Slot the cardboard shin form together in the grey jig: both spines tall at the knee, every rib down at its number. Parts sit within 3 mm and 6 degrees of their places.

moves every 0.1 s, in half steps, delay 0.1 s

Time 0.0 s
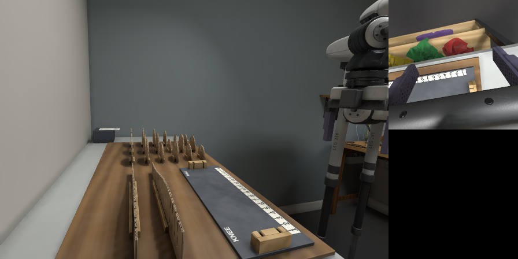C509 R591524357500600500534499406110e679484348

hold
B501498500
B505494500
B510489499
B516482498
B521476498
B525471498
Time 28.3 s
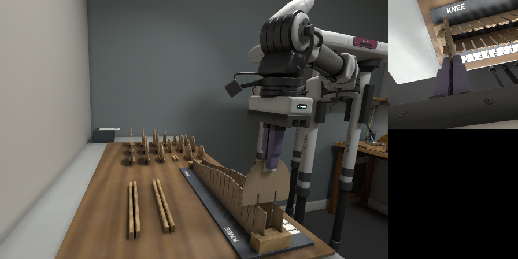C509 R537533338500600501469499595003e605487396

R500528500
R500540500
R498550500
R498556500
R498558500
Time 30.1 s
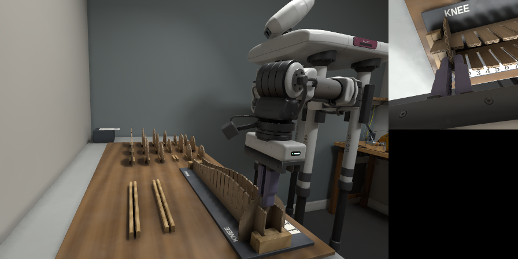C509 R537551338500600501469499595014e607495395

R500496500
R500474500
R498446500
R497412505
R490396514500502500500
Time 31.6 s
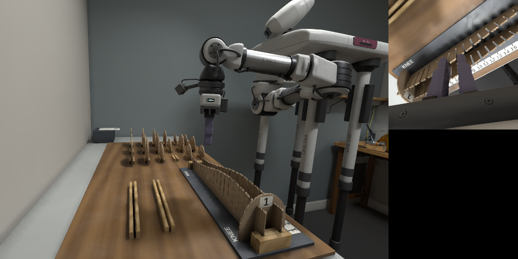C509 R507532385500600500514500599014e596484394

R423510617500544500500
R421510617500546500500
R421510617502546500500
R421510619502546502500
R423510619500546502500
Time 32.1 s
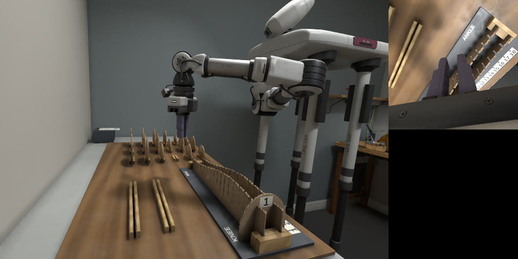C509 R487535414501600501551499586014e574484394

R423510617500546502500
R423510617500544500500
R423510617500544500500
R423510617500542500500
R423508617500540502500
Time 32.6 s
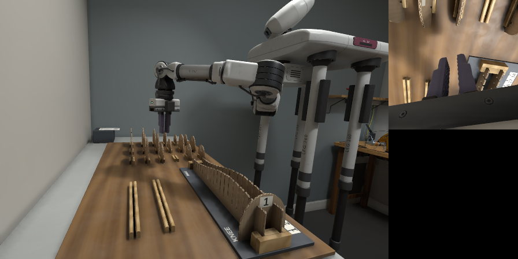C509 R468537443501600500580499560014e547485401

R421510617500536502500
R423510617500534502500
R424512615500530500500
R428512610500526502500
R436514595500518502500
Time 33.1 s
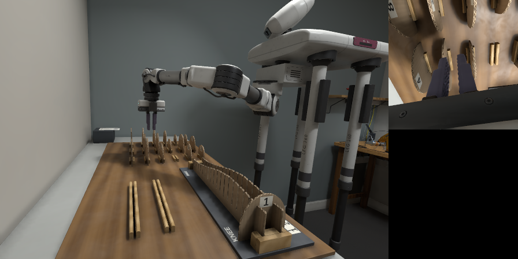C509 R449540472501600500593499536014e521487419

R449518575500510502500
R465520550
R480520529
R492514511
hold
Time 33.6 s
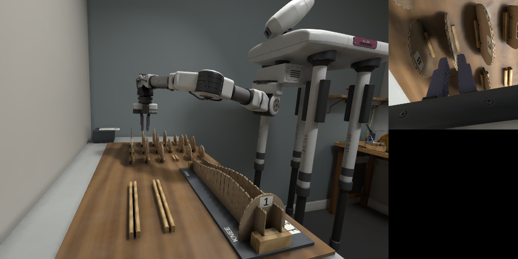C509 R441544484500600500595500532014e512489429

R500500500
hold
hold
R500514500500502500500
R500528500
R502536500
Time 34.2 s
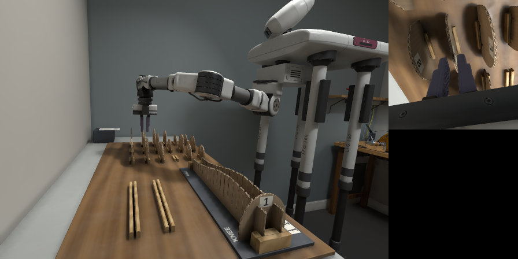C509 R441547485500600500595500531014e511491429

R502532500
R502524500
R500514500500500500486
R498506500
hold
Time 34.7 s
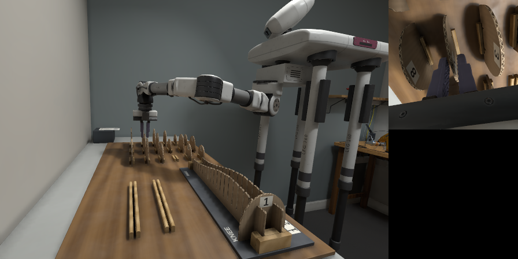C509 R441552484500600500595500531007e511493428

hold
R500496500
R500472500
R500442498
R502402498
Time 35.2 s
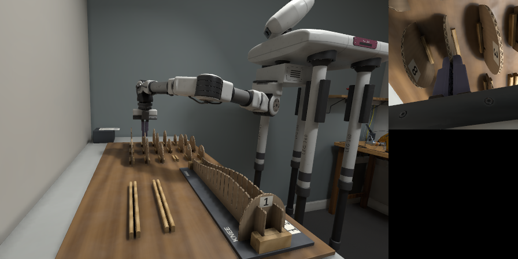C509 R441547484500600500595500531003e512491429

R503376493
R506364489500498500500
R513376480500496500500
R528414457500492498500e529466479
R543454435500486498500
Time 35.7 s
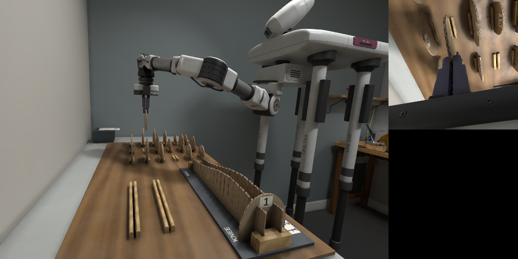C509 R444518480500600500594500533003e516477429

R561488408500478498500
R574502390500470500500
R583508378500464500500
R584508376500462498500
R583508378500458498500
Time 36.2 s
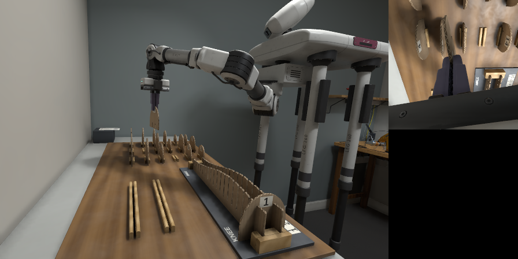C509 R462517453499600500583501556003e538476409

R583508378500456498500
R583508378500454500500
R583508378500452500500
R581508378500450498500
R581508378500450498500
